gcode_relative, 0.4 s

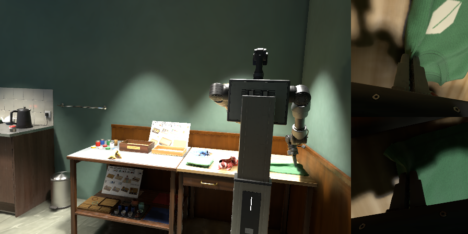R 521 -360 845, -34 -18 -92, -94 -2 35, 4. L 525 4 845, -27 -20 -94, -96 -1 27, 4. Base. Camera -1613 79 1423, 96 27 -12, 27 -96 3

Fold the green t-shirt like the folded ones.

T1 G91 G1 X0.1 Y-0.3 Z-8.3 A0.0 B0.0 C0.0 S1.0
T2 G91 G1 X0.0 Y-0.2 Z-8.5 A0.0 B0.0 C0.0 S0.6
